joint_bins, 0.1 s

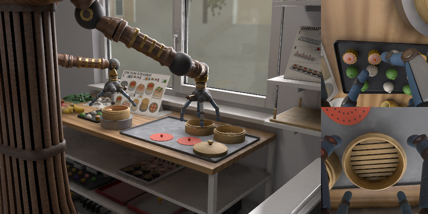R joints 60 61 -92 75 62 -81 -13, 713 -473 83, 0 0 -100, 86 52 0, 186, tips 0 -103 179, 103 0 179, 0 103 179, -103 0 179. L joints 36 56 -91 80 57 -87 85, 707 166 67, -4 3 -100, -77 -64 1, 46, tips 0 33 179, 146 0 158, 0 -33 179, -146 0 157. Torso joints 491. Base. Camera -1127 -1369 670, 82 52 -25, 53 -85 0

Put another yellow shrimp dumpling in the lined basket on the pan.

128 128 128 128 128 128 128 243 128 128 128 128 128 128 128 128 128 128 128 128 128 128 128 128 128 128 128 60 128 128 128 128 128 128 128 128 128 128 128 128 128 128 128 128
